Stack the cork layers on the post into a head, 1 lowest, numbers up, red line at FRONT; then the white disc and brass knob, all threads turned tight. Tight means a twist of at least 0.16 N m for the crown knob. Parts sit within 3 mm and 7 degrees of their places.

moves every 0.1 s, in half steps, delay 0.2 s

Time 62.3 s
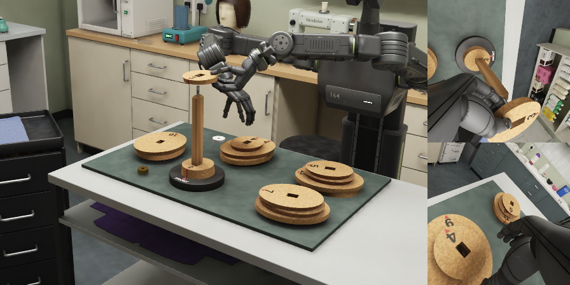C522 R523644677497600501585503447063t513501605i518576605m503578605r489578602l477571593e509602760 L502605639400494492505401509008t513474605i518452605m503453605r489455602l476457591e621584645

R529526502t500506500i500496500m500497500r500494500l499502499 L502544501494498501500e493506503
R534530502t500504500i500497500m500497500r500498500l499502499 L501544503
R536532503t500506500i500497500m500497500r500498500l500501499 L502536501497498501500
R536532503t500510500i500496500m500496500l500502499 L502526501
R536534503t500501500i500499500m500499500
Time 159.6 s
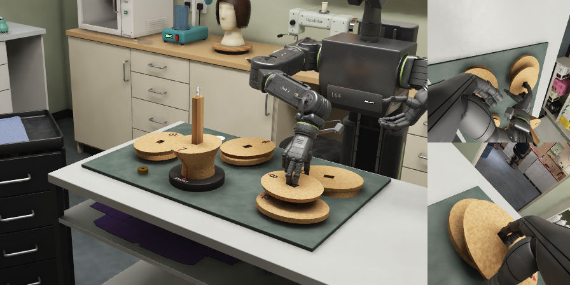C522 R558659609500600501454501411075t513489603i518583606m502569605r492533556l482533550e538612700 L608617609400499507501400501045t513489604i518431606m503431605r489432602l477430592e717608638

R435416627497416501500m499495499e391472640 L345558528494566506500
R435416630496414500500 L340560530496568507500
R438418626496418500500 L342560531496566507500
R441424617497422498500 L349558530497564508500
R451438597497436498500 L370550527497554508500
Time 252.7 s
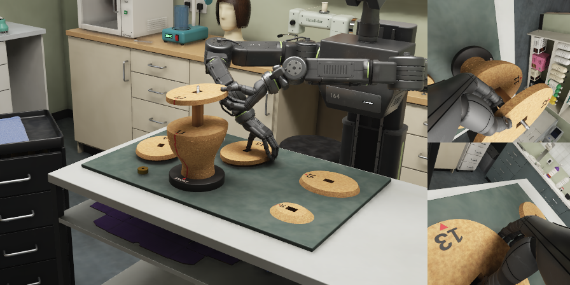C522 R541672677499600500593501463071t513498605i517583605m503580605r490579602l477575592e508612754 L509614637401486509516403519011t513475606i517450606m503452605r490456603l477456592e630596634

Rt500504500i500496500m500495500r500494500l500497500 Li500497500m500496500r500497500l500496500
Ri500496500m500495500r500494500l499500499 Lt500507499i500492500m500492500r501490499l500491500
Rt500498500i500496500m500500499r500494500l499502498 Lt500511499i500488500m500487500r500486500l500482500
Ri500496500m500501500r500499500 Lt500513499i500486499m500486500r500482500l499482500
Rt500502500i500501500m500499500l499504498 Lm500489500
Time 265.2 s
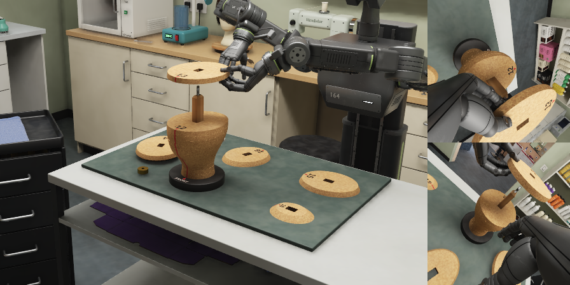C522 R520616685500600500440500420077t513495604i517584606m503584606r489584602l477583588e519578778 L509600635402487518515402510008t514473605i518451606m503453606r490455602l477456592e629590636

L504502500m500504499
L503510499
L503522499
L503532499497500501500
L503542499
L503550499
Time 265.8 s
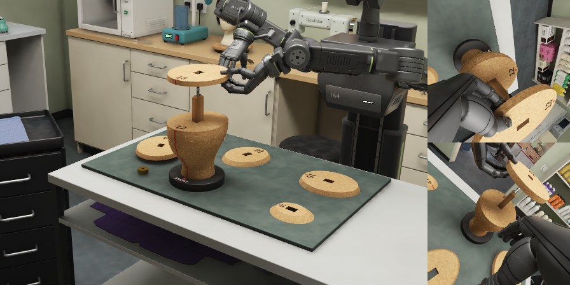C522 R520616685500600500440500420077t513495604i517584606m503584606r489584602l477583588e519578778 L509603635402487518515402510008t513473605i518451606m503453606r490455602l477456592e629591635

L503550499498500499500
L503546499498500499500
L502532501
L503522502
hold
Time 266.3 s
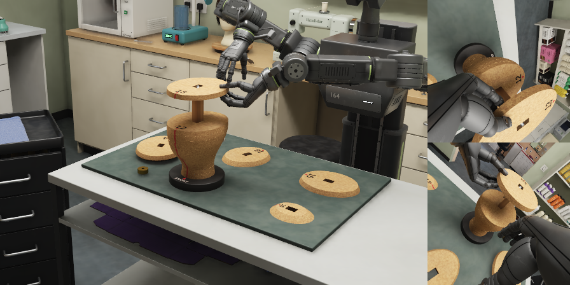C522 R520616685500600500440500420077t513495604i517584606m503584606r489584602l477583588e519578778 L508612634402488518514402512008t513473605i518451606m503453606r490455602l477456592e629595634

hold
hold
hold
R493504503500506500500t499499500i500501500r500501500l500501499 Lt499492498i500504499m500502499r500501500
R480514506503516499500 L503500499t500499500i500501500m500501500r500501500
R454530509503532499500 L502500501t500501500i500499500m500499500r500499500l500499500
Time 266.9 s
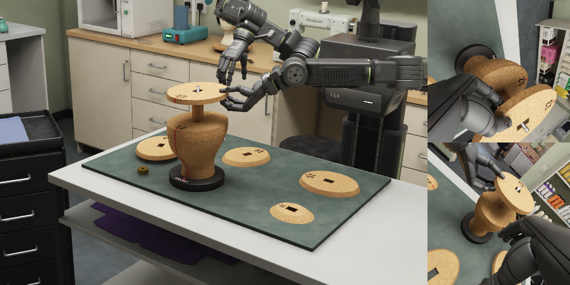C522 R519616685500600500439500421078t513494604i517585606m503584606r489585602l477583588e519578779 L508614635402488518514402512009t513473605i518451606m503453606r490455602l477456592e629595634

R432546511504548498500l499502499 L502502501t500501500i500498500m500498500r500498500l500498500
R408562515503564495500 L502506501498500499500t500501500i500497500m500497500r500497500l500497500
R391574519503574495500e489508472 L502512501499500497500t500502500i500497500m500497500r500496500l500496500
R380580522503582495500 L502520501497500489500t500507499i500492499m500490499r500492500l500491500
R375584523505584496500 L504524500498500480500t499511499i500488499m500488499r500488500l500483500
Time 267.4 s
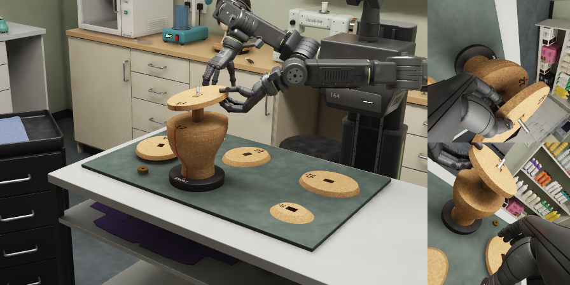C522 R505626687504600501417504444079t512494604i517585606m503584606r489585602l477582589e517580776 L508615634402489518514402512014t513476605i518448606m503449606r490452602l477454592e629596634

R374584525503586495500 L506526501495500466500t499513499i500486499m500485499r500484500l500480500
R373586526503586495500 L509522501495500455500t499509500m500489500l500486500
R373584526500588496500e485522427 L519516500496500453500r500490500l501492500
R373584526500588496500e485528418 L533510500496500457500l500496500
R376582524499586497500e488534410 L559504497497500470500
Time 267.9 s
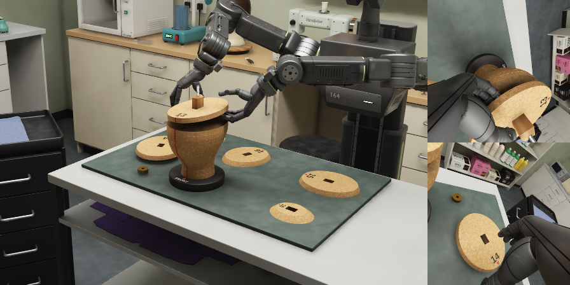C522 R477645692511599499401511506079t512494604i517585606m503584606r489585602l477583589e514583766 L509621634403514518488402514045t512490605i518432605m503432605r490433602l477432592e624594638

R382578523499582497500 L585498492501498484500
R398568519498572499500 L616494485503498495500
R418554517498558499500 L639490481505496503500
R445538513497540501500 L658486478506496509500
R469522509497524501500 L669484478509496513500e670490451
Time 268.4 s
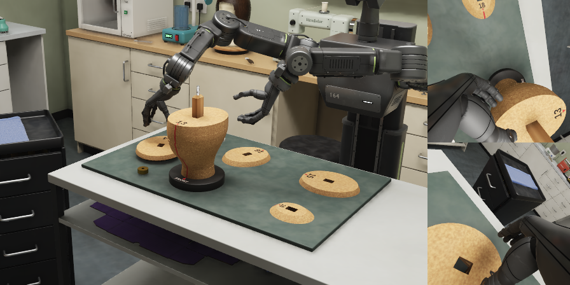C522 R457658695512599494415514550079t512494604i517585606m503584606r489585602l477583589e512592749 L525621632404523517479403514045t512490605i518432605m503432605r490431602l477430592e637588632

R486510503499512502500 L674482479508496514500
L676482478509498515500
L676484478509498515500
L676484478510498514500
L675484477510496514500
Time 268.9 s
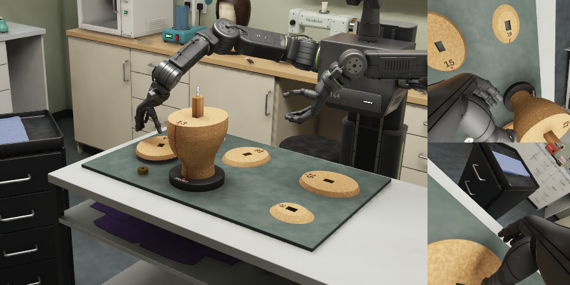C522 R452661696511599492421514559079t512494604i517585606m503584606r489585602l477583589e512595745 L559618627402513514488401508045t512490605i518432605m503432605r490431602l477430592e673589625

L672482478510496514500
L659484479508496514500
L643486483507498511500
L609490488505498510500
L576492491
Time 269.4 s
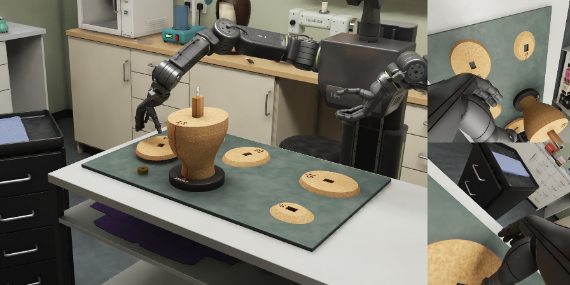C522 R452661696511599492420514559079t512494604i517585606m503584606r489585602l477583589e512596745 L591614623401503512497400502045t512490605i518432605m503432605r490431602l477430592e707600632

L543496496502500504500
hold
L509498501
hold
L503498502
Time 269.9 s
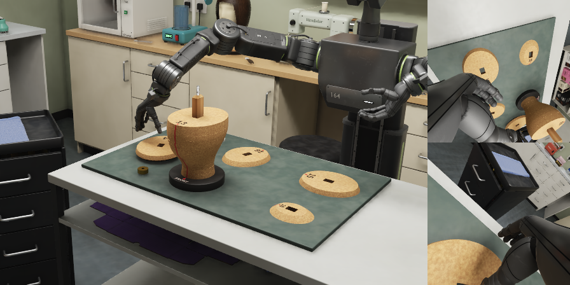C522 R452661696511599492420514559079t512494604i517585606m503584606r489585602l477583589e512596745 L601614621401500512500400500045t512490605i518432605m503432605r490431602l477430592e715605637

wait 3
R501498503 L499500502
R500498504
hold
L501498503
L501498503
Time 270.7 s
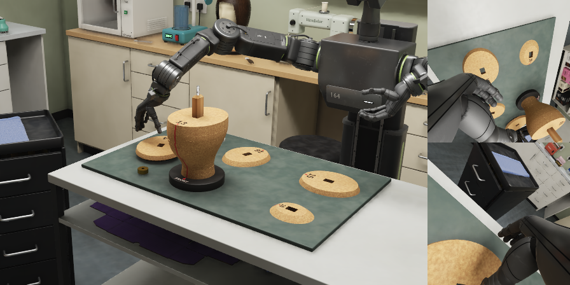C522 R452661696511599492420514559079t512494604i517585606m503584606r489585602l477583589e512596745 L601614621401500512500400500045t512490605i518432605m503432605r490431602l477430592e715605637

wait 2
R504508500
R507520497
R509534496
R509546496
R509550496
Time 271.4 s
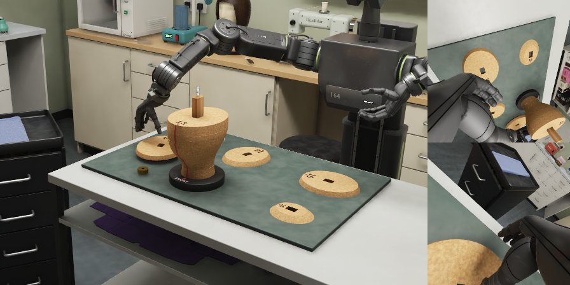C522 R452663696511599492420514559079t512494604i517585606m503584606r489585602l477583589e511597745 L601614621401500512500400500045t512490605i518432605m503432605r490431602l477430592e715605637

R507550497
R504540500
R503528502
R502516501
hold
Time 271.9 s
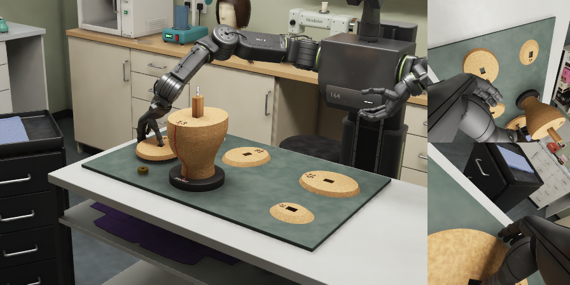C522 R454672695511599492420514559079t512494604i517585606m503584606r489585602l477583589e511601743 L601614621401500512500400500045t512490605i518432605m503432605r490431602l477430592e715605637

hold
hold
hold
hold
Rt500505500i500498500m501496500r500495500l500495502 L486500500499506502500
L467504500499514502500e469484481
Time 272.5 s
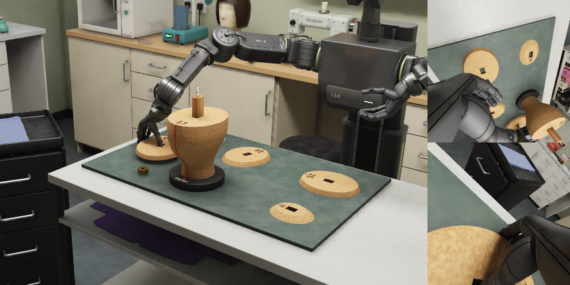C522 R454674695511599492420513559079t512494604i517585606m503585605r489585602l477583589e511602743 L601614621401500512500400500045t512490605i518432605m503432605r490431602l477430592e715605637

Rt500505500i500498500m500495500r500495500l500495502 L436508497498526503500
Rt500504500i500497500m500495500r500495500l500495501 L403512496495538504500
Rt500505500i500496500m500495500r500495500l500495500 L372516493493552507500
Rm500495500r500495500l499497500 L353518493494558510500
Rt500499500i501497500m500495500r500495500l499503499 L359518495495556511500
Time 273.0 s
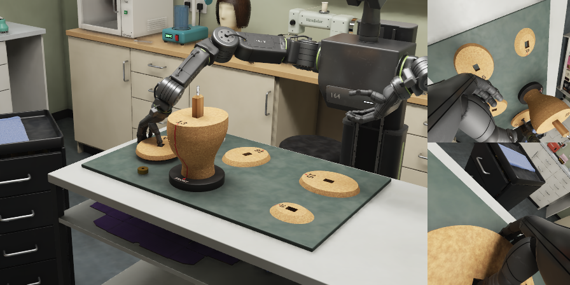C522 R454674695511599492420514559065t513501605i517579606m503577605r489577602l478570593e511602743 L584616621406498535503400503045t512490605i518432605m503432605r490431602l477430592e701601629

Rt500498500i501497500m500495500r500495500l499506498 L379516497496548510500
Rm500495500r501500500 L415510501497534508500
Ri500497500m500495500r500501500 L447506502499522506500
Ri500497500m500495500
Ri500497500m500500499 L492500502
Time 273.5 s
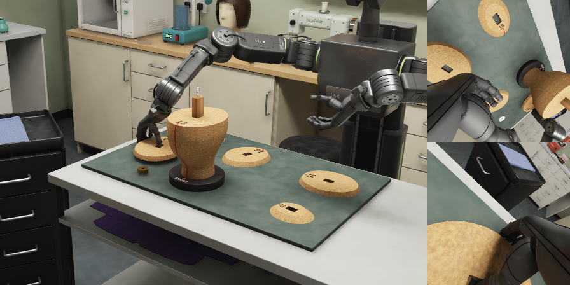C522 R453674695511599492420514559062t512499604i518577606m504571605r490574602l477572593e511602743 L565618620419495559508400503045t512490605i518432605m503432605r490431602l477430592e675604622

Ri500497500m500501500 L499500502
R503498502i500497500m500502500
Ri500497500
R503496502t500503500i500500499m500499500r500499500
R503490502t500509501i500498500m500497500
R502478501t501515500i500495500m500496499r500498500
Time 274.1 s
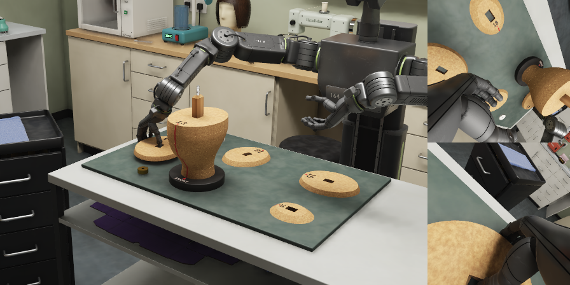C522 R453674695511599492420514559060t513500604i518573605m503571605r489575602l477573592e511602743 L564618621420494560509400503045t512490605i518432605m503432605r490431602l477430592e673604621

R502454501500494500500i500493500r500498500
R502426501500488500500t501512500i500490500m500496500r500498500
R502392501500478500500t500512500i499487500m500495500r500498500
R503366502500468500500r500498500
R502344501498458499500t500513499r500498500
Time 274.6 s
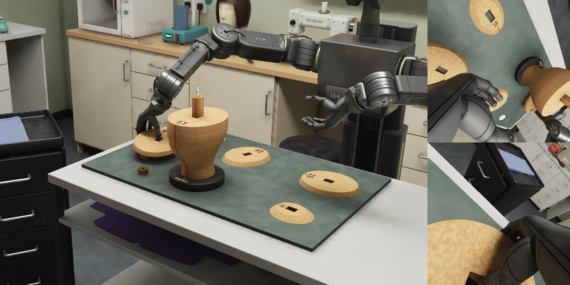C522 R453664695512599493417514555052t513505605i518573605m504567605r489572602l477573592e511597746 L564618621420494560509400503045t512490605i518432605m503432605r490431602l477430592e673604621

R502332501498452499500t501514499r500498500
R502326501500450500500e518436528
R504326500500448500500e525430516
R509332496500448500500i500490500m500499500r500498500e530428505
R518344490500448500500e534432495
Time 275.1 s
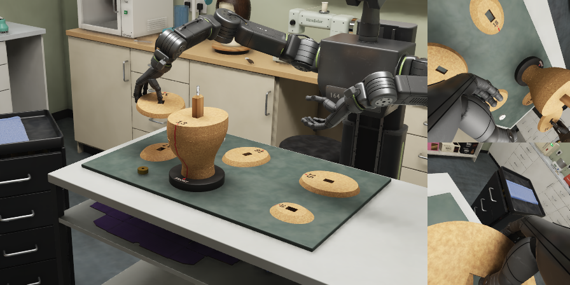C522 R453632695514599496404514526052t512504604i517572605m503565605r489570602l477573592e513585754 L564618621420494560509400503045t512490605i518432605m503432605r490431602l477430592e673604621

R539368472499446502500e530440490
R562398454499446502500e526454493
R589436429500446500500e521466489
R612464412500448500500e517474485
R627484398500448500500e518478476
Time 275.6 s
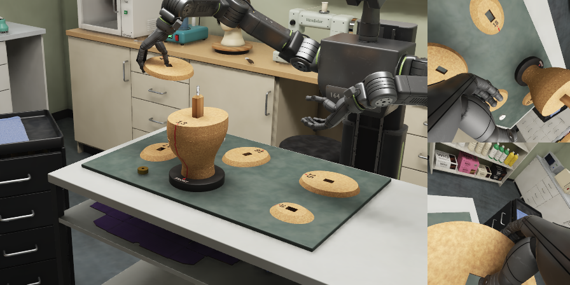C522 R464606687513599502402514486052t512504604i518572605m503566605r489569602l477574592e519573754 L564618621420494560509400503045t512490605i518432605m503432605r490431602l477430592e673604621

R635494393500448500500e517482468
R639498391498448499500e518484457
R639498391499448497500e520486449
R640500389499446497500e522488438
R640500389498446499500e525492430
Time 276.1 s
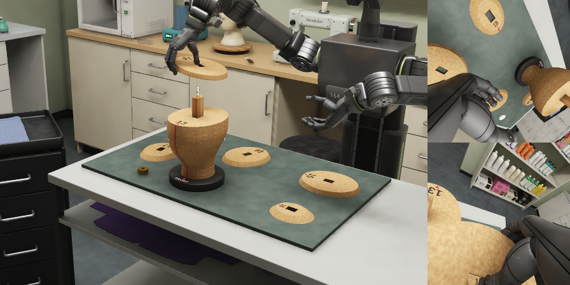C522 R487605668512599506412513455052t512504604i518572605m503566605r489569602l477574592e523569749 L564618621420494560509400503045t512490605i518432605m503432605r490431602l477430592e673604621

R640502389498446499500e529496424
R640500389498448499500e533498417
R639500391499448497500t502514499m500498499r500498500e537502410
R638502393499448497500e542508406
R628516401499448497500e537518410
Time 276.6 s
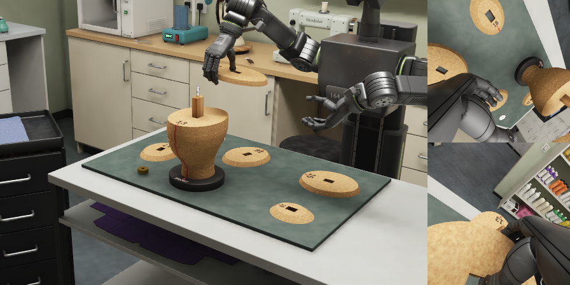C522 R514605646509599510434513426052t512504604i518572605m503566605r489568602l477574592e529567734 L564618620420494560509400503045t512490605i518432605m503432605r490431602l477430592e673604621

R615530411498448499500e532528419
R590548431498452499500e516534437
R563560452498458499500e503538454
R535560475498470499500e493534474
R516550489498480499500
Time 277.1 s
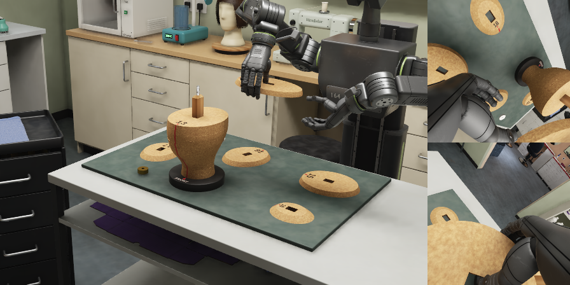C522 R536612628504599513465514407051t513505604i518572605m503565604r489567602l477574592e535571720 L564618620420494560509400503045t512490605i518432605m503432605r490431602l477430592e673604621

R506530499498488499500
R503514502
hold
hold
hold
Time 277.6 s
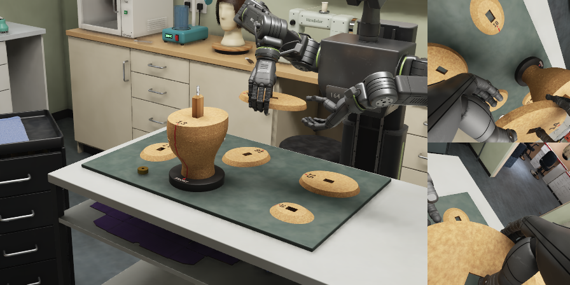C522 R538618627504599513472513405051t513505604i518572605m503565604r489567602l477574592e533574719 L564618620420494560509400503045t512490605i518432605m503432605r490431602l477430592e673604621

hold
hold
R500500504
hold
hold
R498498503
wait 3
Rt500515500 L496500507497500505500t500496500i499503501m500503500r500503500l500502500
L488502511494500513500t500494500i499505501m500505500r500505500l500504500
L477504521491500518500i500505500m500505500l500504500
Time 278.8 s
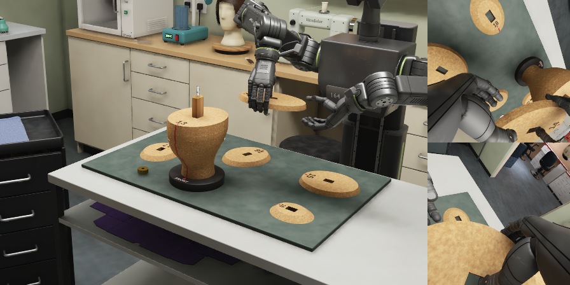C522 R537618627504599513472513405051t513505604i518572605m503565604r489567602l477574592e533574719 L564618620420494560510401503044t512489605i518432605m503432605r490432602l477430592e673604621

L469502528493500519500t500495500i500506500m500506500r500505500l500504500
L466500528493500515500t500495500i500506500m500506500r500505500l500504500
L470498526t500495500i500505500m500506500r500505500l500504500
L479498518498500503500t500495500i500506500m500506500r500505500l500505500
L490498513t500495500i500506500m500506500r500505500l500505500
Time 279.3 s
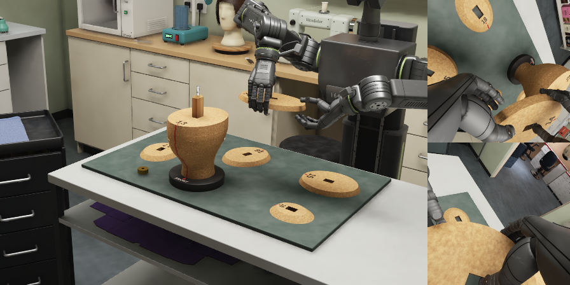C522 R537618627504599513472513405051t512505605i518572605m503565604r489567602l477574592e533574719 L558619625421489560520402508027t512481605i518441606m503441606r490440602l477437592e671606621

L495498508t500495500i500506500m500506500r500505500l500505500
Lt500495500i500506500m500506500r500505500l500505500
Lt500495500i500506500m500506500r500505500l500505500
L501498503t500495500i500506500m500506500r500505500l500506500
Lt500494500i500505500m500506500r500505500l500506500
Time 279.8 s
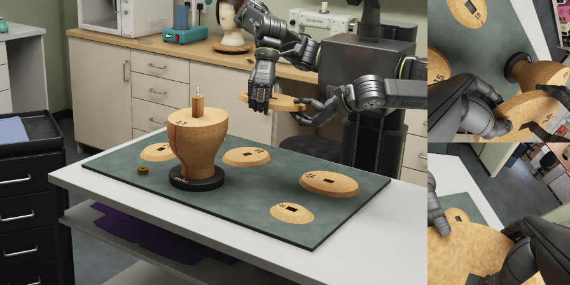C522 R537618627504599513472513405051t512505605i518572605m503565604r489567602l477574592e533574719 L557619626421488561520402508013t513475605i518449606m503449606r490446602l477443592e670606621

Lt500496499i500503499m500502499r500507500l500508500
Lt501490497i500505498m501502498r500508500l500508500
Rt503515499r500498500 Lt501485494i499508496m501503497
Lt502483494r500502499
Lt501484494r500504498
